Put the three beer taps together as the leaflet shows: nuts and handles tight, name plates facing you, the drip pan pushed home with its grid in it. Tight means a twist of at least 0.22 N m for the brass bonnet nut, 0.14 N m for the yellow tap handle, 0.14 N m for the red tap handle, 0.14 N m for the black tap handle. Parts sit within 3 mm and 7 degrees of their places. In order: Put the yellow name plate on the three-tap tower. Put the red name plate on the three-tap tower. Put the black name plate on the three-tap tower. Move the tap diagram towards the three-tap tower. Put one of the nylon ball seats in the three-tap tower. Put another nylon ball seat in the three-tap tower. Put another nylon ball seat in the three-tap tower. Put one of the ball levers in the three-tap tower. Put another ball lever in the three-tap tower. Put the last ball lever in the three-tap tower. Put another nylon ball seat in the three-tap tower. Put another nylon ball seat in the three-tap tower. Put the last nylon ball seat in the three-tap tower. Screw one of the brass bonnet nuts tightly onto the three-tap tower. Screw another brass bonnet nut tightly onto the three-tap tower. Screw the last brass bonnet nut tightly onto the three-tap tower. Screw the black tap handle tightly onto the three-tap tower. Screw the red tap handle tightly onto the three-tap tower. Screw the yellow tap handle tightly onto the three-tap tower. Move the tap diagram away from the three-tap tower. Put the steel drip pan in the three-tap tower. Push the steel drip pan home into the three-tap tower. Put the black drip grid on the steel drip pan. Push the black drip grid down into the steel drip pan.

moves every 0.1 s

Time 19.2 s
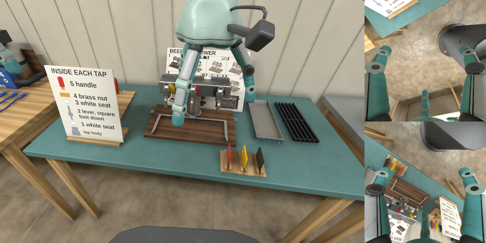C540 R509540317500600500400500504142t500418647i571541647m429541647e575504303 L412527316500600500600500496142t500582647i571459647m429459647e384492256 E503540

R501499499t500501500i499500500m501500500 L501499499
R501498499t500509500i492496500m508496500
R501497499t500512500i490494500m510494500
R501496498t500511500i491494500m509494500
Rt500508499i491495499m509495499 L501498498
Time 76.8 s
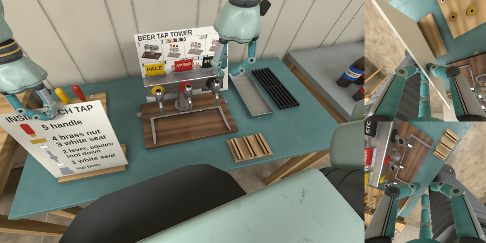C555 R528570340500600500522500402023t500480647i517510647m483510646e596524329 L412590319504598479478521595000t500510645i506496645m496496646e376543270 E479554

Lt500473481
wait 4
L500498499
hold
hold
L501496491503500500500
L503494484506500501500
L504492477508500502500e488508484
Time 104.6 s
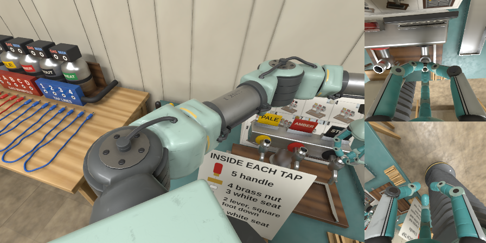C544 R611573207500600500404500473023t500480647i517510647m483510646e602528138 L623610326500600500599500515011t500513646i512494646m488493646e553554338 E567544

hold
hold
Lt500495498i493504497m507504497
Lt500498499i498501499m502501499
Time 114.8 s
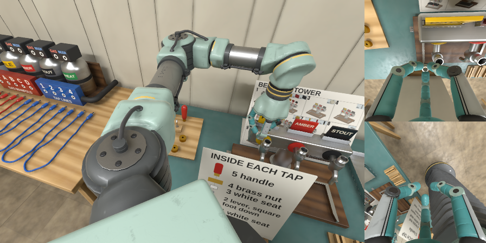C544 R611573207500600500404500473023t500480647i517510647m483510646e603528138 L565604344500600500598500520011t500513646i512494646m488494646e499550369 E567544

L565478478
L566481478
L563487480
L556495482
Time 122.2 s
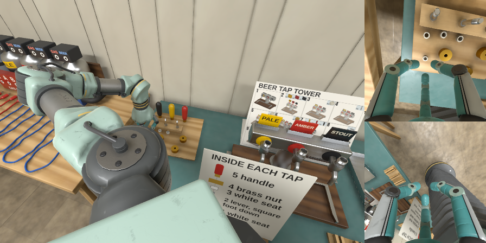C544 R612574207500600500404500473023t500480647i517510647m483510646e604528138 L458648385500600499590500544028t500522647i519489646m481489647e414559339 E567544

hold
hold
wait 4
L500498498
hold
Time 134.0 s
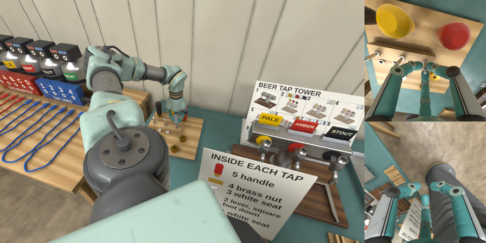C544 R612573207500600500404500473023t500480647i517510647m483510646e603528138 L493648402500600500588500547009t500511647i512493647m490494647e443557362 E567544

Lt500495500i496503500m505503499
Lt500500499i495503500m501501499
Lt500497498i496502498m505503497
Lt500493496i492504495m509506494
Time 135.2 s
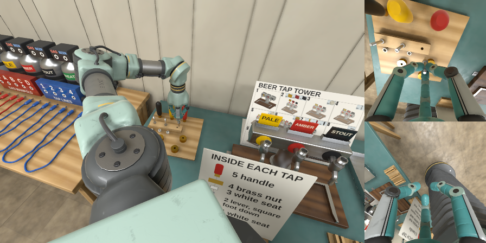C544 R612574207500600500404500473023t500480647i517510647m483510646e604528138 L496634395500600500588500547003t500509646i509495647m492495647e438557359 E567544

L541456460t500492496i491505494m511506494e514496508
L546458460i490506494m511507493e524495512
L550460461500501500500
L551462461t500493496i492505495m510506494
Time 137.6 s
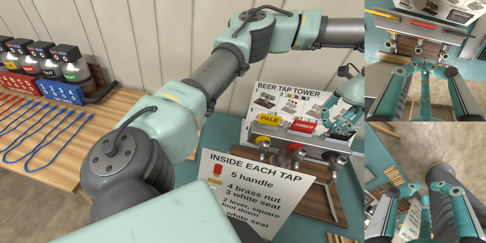C544 R611574207500600500404500473023t500480647i517510647m483510646e603528138 L606585332499600499591501542003t500509647i509495646m492496647e538533349 E567544

L556505477
L542510483
L525515490
L511516496
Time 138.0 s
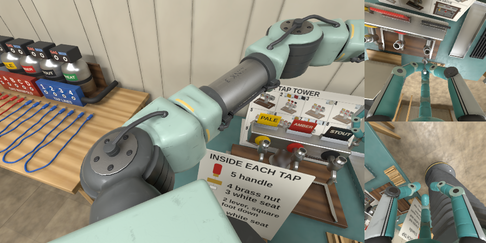C544 R611574207500600500404500473023t500480647i517510647m483510646e602528138 L622588326500600499591501541003t500509647i509495646m492496647e551535336 E567544

Lt500494497i493504496m508505495
hold
hold
L498500500
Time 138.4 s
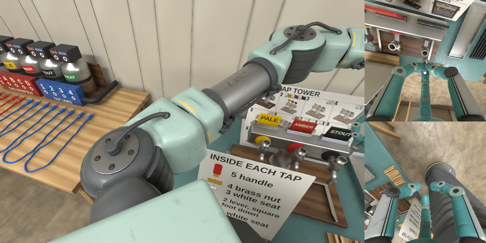C544 R611574207500600500404500473023t500480647i517510647m483510646e602528138 L623591326500600499591500541003t500509647i509495646m492496647e552537335 E567544

hold
L498501500
L498508500
L498516500499500499500
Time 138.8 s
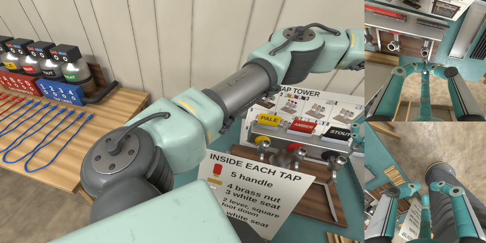C544 R611574207500600500404500473023t500480647i517510647m483510646e602528138 L623592326500600500591500541003t500509647i509495646m492496647e552537336 E567544

L498521500498501499500
L498521501
L499519500
L498516500
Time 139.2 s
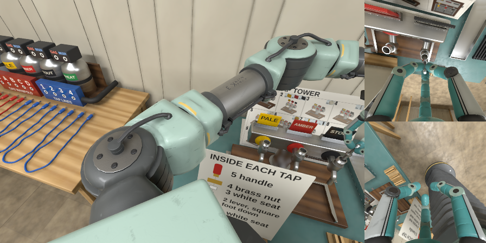C544 R611574207500600500404500473023t500480647i517510647m483510646e602528138 L623599326501600498592500540003t500509647i509495646m492496647e552542337 E567544

L499514500
L498512500
L498508500
hold
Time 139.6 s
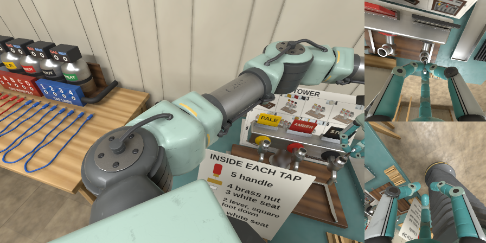C544 R611574207500600500404500473023t500480647i517510647m483510646e602528138 L623603326501600498592500540003t500509647i509495646m492496647e552545338 E567544

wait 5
L497499500
hold
hold
Li494504497
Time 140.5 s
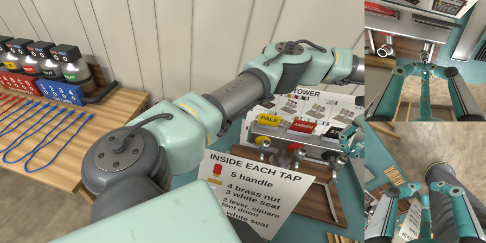C544 R611574207500600500404500473023t500480647i517510647m483510646e602528138 L623604326501600498592500540003t500509647i509495646m492496647e552545338 E567544

hold
hold
L498504501
L498508501
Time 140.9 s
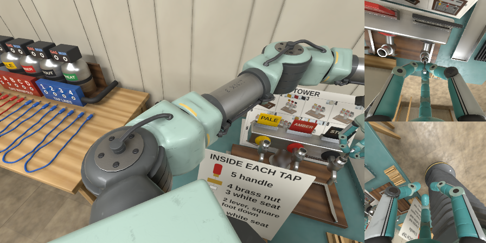C544 R611574207500600500404500473023t500480647i517510647m483510646e602528138 L623604326501600498592500540003t500509647i510495646m492496647e552545338 E567544

L498508500
L498504500
hold
hold
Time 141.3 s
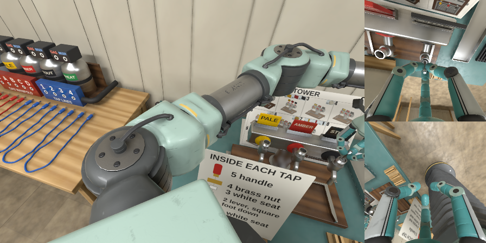C544 R611574207500600500404500473023t500480647i517510647m483510646e602528138 L623606326501600498592500540003t500509647i510495646m492496647e552547338 E567544

L498502500
L498504500
L498504500
hold
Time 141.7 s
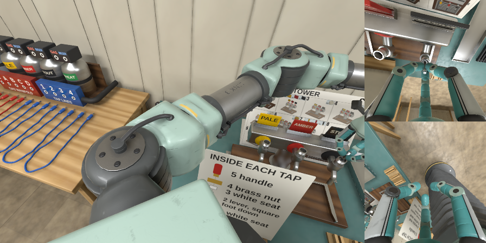C544 R611574207500600500404500473023t500480647i517510647m483510646e602528138 L623607326501600498592500540003t500509647i510495646m492496647e552547338 E567544

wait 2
L498499500t500495498i495503497m506503497
Lt500498499i498501499m502501499
Lt500501500i501500500m499500500
Lt500502500i502499500m498499500
Lt500503500i503498500m497499500
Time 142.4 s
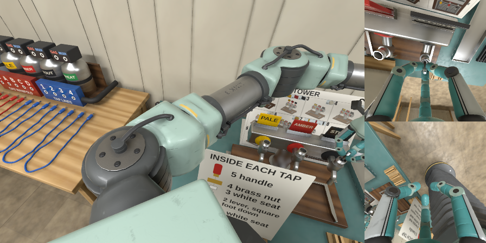C544 R611574207500600500404500473023t500480647i517510647m483510646e602528138 L623608326501600498592500540006t500511647i511494647m491495647e552548339 E567544

Lt500504500i504498500m496498500
Lt500506500i504497500m494497500
Li502498500m496497499
Li501499500
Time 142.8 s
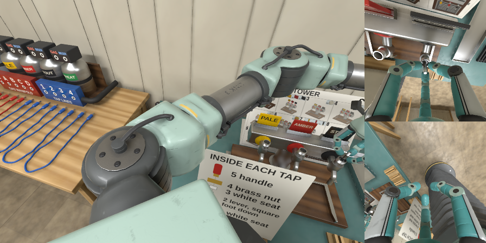C544 R611574207500600500404500473023t500480647i517510647m483510646e602528138 L623608326501600498592500540017t500516647i515491646m486492647e552548338 E567544

hold
L498497500
L498488500
L497479501t500504500i504498500m496498500
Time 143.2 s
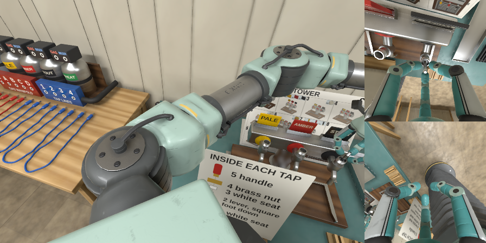C544 R611574207500600500404500473023t500480647i517510647m483510646e602528138 L623606326501600498592500540018t500517647i515491646m485491646e552547338 E567544

L487477504t500505500
L475481508i504498500
L457487514
L443489518
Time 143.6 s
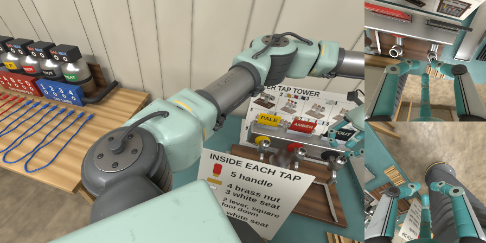C544 R611574207500600500404500473023t500480647i517510647m483510646e602528138 L615601329501600498592500540027t500522647i519489646m481489646e546543344 E567544

L434490522
L429492523
L428494524500500501500
L428495524
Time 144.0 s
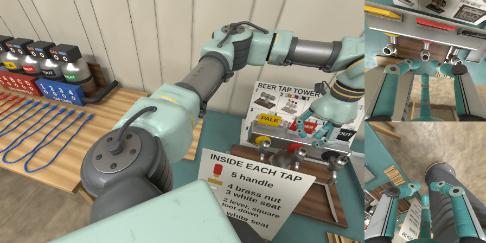C544 R611574207500600500404500473023t500480647i517510647m483510646e603528138 L594599336502600498592499540028t500522647i519489646m481489646e528542358 E567544

L429497525
L429498525
L429500526
L429501526500501501500
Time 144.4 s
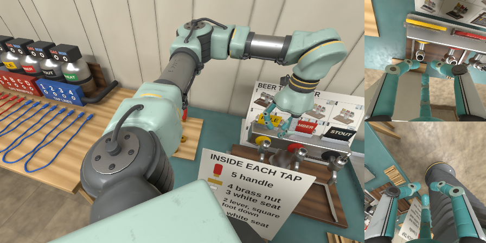C544 R611574207500600500404500473023t500480647i517510647m483510646e603528138 L571598344501600498592499540028t500522647i519489646m481489646e507543367 E567544

L429503526
L430505526
L431506527
L431508528
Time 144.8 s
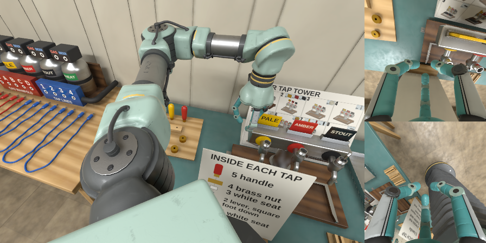C544 R611574207500600500404500473023t500480647i517510647m483510646e603528138 L550600352501600499592499539028t500522647i519489646m481489646e484545371 E567544

L432509528
L432511528
L433512529
L434514530501500501500
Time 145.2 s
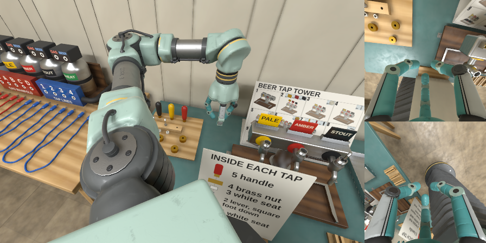C544 R611574207500600500404500473023t500480647i517510647m483510646e603528138 L529604361501600498592500539028t500522647i519489646m481489646e461550368 E567544

L435516531
L436518532501501501500
L437520533
L438522534
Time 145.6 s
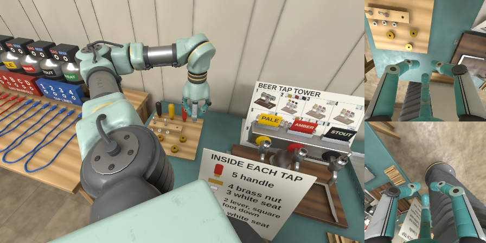C544 R612574207500600500404500473023t500480647i517510647m483510646e603528138 L511609370501600499592500539028t500522647i519489646m481489646e441555361 E567544

L440524536e458510475
L442525537
L445528539501500500500
L448530541
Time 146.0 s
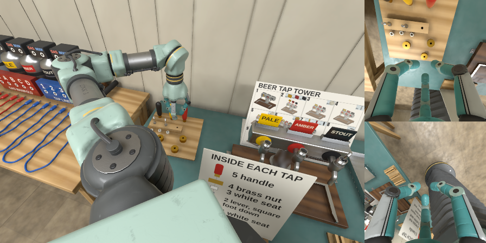C544 R612574207500600500404500473023t500480647i517510647m483510646e604528138 L493617382500600499592500539028t500522647i519489646m481489646e429558354 E567544

L453534544e490506492
L460536547e498506498
L472535547e510505507
L483534544e520505514
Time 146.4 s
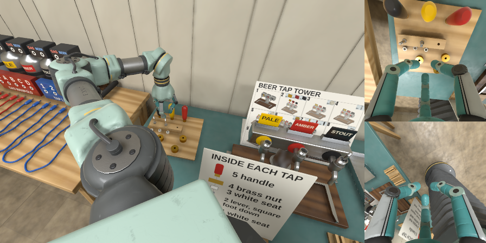C544 R612574207500600500404500473023t500480647i517510647m483510646e604528138 L479630399501600499592500539028t500522647i519489646m481489646e427559352 E567544

L492530532
L498526519
L499517508
hold
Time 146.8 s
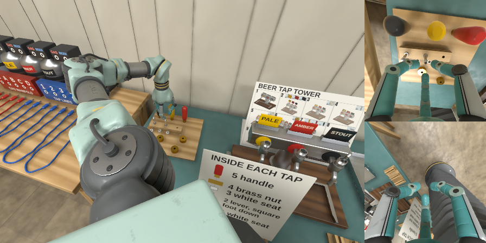C544 R612575207500600500404500473023t500480647i517510647m483510646e604528138 L478639405500600499592500539028t500522647i519489646m481489646e432561355 E567544

L499501499501500500500
hold
hold
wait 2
L500498499
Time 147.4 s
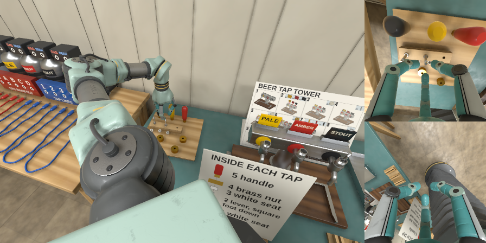C544 R612575207500600500404500473023t500480647i517510647m483510646e604528138 L478640406500600500592500538028t500522647i519489646m481489646e432561355 E567544

L501498498
hold
L501498498
hold
hold
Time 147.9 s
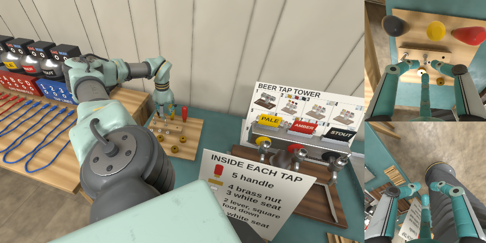C544 R612575207500600500404500473023t500480647i517510647m483510646e604528138 L478640405500600500592500539028t500522647i519489646m481489646e432561356 E567544

L500508498
L500517498t500495500i497502500m503502500
L499524498t500494500i496502500m504502500
L499524499i496502500m504502500
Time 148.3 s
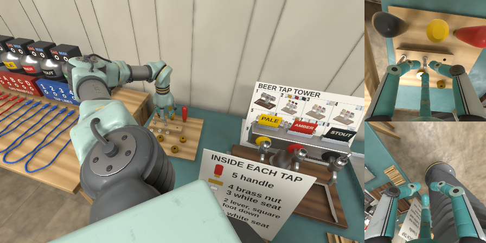C544 R612575207500600500404500473023t500480647i517510647m483510646e604528138 L478645405500600500592500538021t500518647i517490647m484491646e433561356 E567544

L499517499t500494500i496502500m504502500
Lt500494500i496503500m504502500
Lt500494500i496503500m504502500
Lt500494500i496503500m504503500
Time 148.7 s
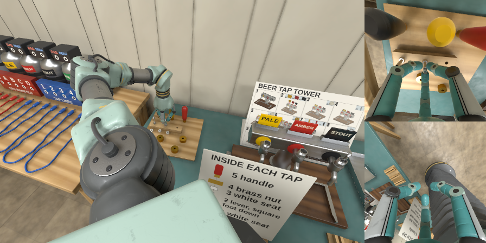C544 R612575207500600500404500473023t500480647i517510647m483510646e604528138 L478649405500600500592500539010t500511647i512493647m488493647e435561357 E567544

Lt500494500i495502500m504503500
Lt500494500i495502500m504503500
Lt500499500i497501500m501500500
Lt500496497i496503497m505503497
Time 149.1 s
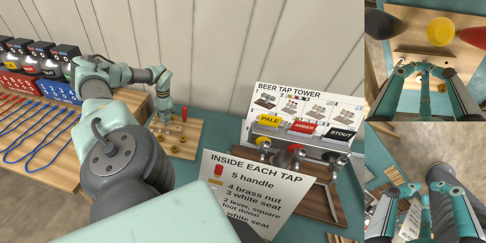C544 R612575207500600500404500473023t500480647i517510647m483510646e604528138 L478649405500600500592500538005t500508648i510494648m489494647e435561357 E567544

Lt500493495i492505494m509505494
Lt500491495i489506493m511507493
L500492499
L500480499m510505494
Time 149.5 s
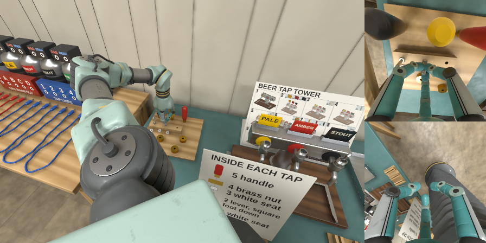C544 R612575207500600500404500473023t500480647i517510647m483510646e604528138 L478648405500600500592500538002t500506646i509495646m490495646e435561357 E567544

L505467495t500493496
L513458490e493497496
L526455482500501500500e498497499
L537456476e504497503
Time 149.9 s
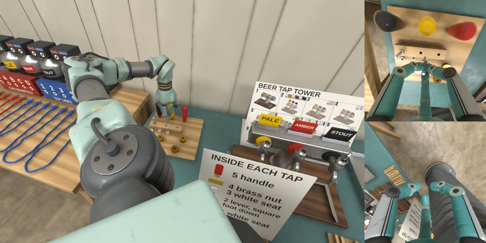C544 R612574207500600500404500473023t500480647i517510647m483510646e604528138 L483636402500600500592500538002t500506646i509495646m491495646e432560356 E567544

L546458471
L551461469500501500500
L553463467500501500500
L554464466
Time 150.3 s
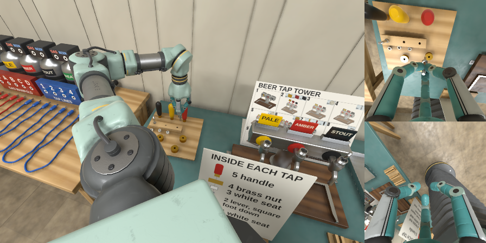C544 R612574207500600500404500473023t500480647i517510647m483510646e603528138 L499623393500600500593500537002t500506646i509495646m491495646e436558358 E567544

L554466465500501500500
L555467465
L555468464500501500500
L556469464
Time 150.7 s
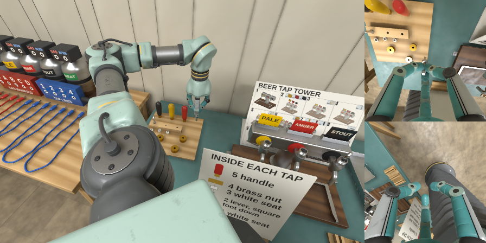C544 R612574207500600500404500473023t500480647i517510647m483510646e603528138 L516614383500600501593500536002t500506646i509495646m491495646e446555364 E567544

L556470464499501500500
L556471464499502500500e553483514
L556471464e557481513
L556471464e558479510
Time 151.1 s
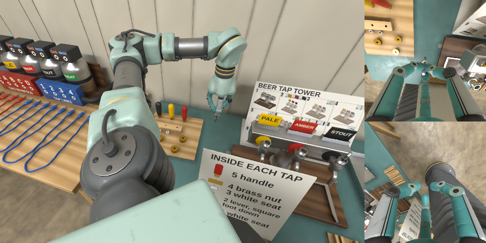C544 R612574207500600500404500473023t500480647i517510647m483510646e603528138 L534605372500600500594500535002t500506646i509495646m491495646e462550369 E567544

L556472464500501500500e561479507
L557473463e561480504
L557474463e564480500
L557475463500501500500
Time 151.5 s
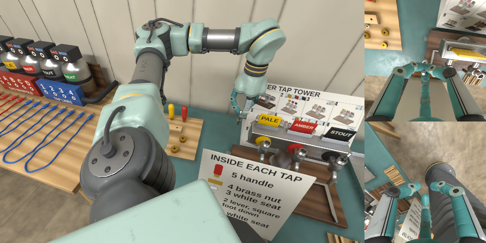C544 R611574207500600500404500473023t500480647i517510647m483510646e603528138 L550598362500600500594500534002t500506646i509495646m491495646e480544371 E567544

L557475463
L558476463
L558477463500501499500
L558479463
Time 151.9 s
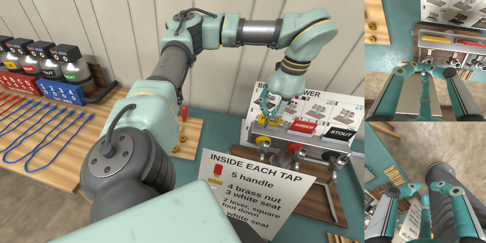C544 R611574207500600500404500473023t500480647i517510647m483510646e603528138 L571590350500600500594500533002t500506646i509495646m491495646e501538368 E567544

L558481462500502499500
L559484462
L556489464
L549497469
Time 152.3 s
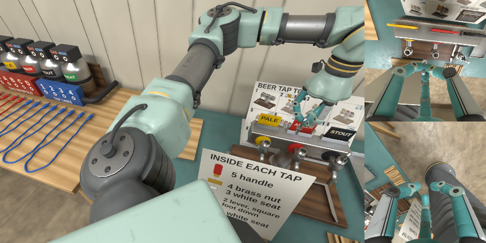C544 R611574207500600500404500473023t500480647i517510647m483510646e603528138 L588586340500600500595500532002t500506646i509495646m491495646e520534360 E567544

L536507476
L521516486
L509517493
L502512498
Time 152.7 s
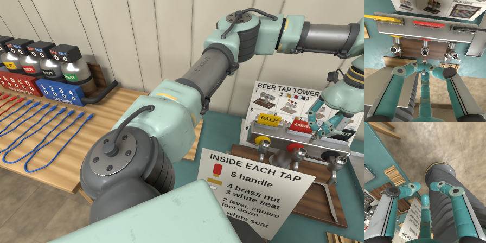C544 R611574207500600500404500473023t500480647i517510647m483510646e602528138 L597590334500600500595500532002t500506646i509495646m491495646e529535356 E567544

hold
L499501500t500494497i489505494m511505494
hold
hold
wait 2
